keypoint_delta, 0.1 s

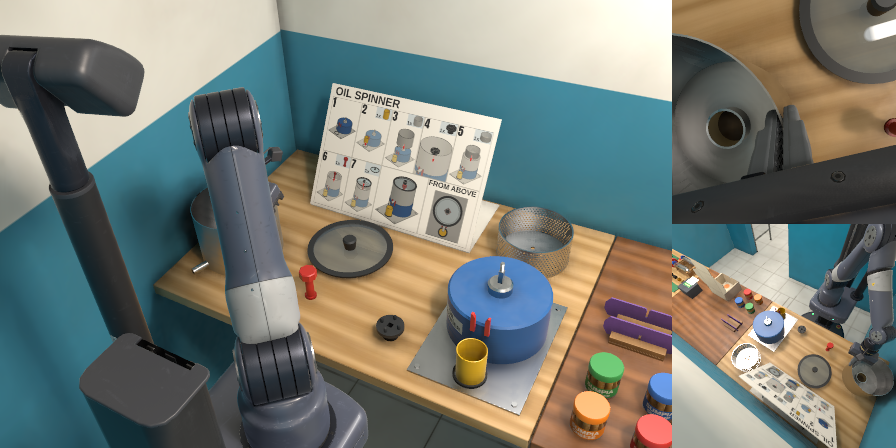R -217 942 1182, 18 94 29, 87 -1 -49, 3. Base. Camera 1065, -5 63 77, 100 7 0

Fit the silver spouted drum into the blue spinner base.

R504466498503500498496500503 B500500500
